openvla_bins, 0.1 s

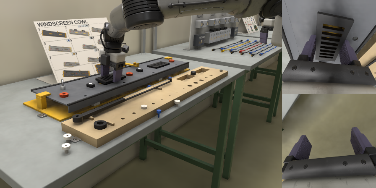R 657 -272 1333, -2 94 34, 93 -12 36, 94. L -120 -73 1060, -11 91 41, 78 33 -54, 56. Base. Camera 344, 2 -94 -34

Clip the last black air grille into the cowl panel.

128 128 128 128 128 128 255 127 129 128 125 129 124 124 128 128 128
